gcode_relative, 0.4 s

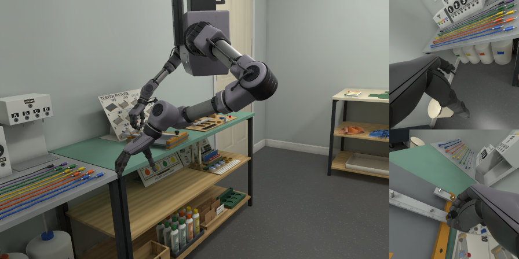R 317 -450 79, -1 0 -100, 74 67 -1, 18, tips 15 30 124, 22 63 125, 5 64 125, -12 43 56, -28 40 51. L 320 390 133, 0 0 -100, -100 0 0, 96, tips 15 12 123, 26 -105 124, 5 -106 125, -16 -106 122, -40 -102 103. Base. Camera 284 1428 541, -16 -95 -26, -98 17 -4

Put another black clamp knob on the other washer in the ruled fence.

T1 G91 G1 X1.1 Y1.8 Z0.3 A0.4 B-0.1 C-17.2 S2.7
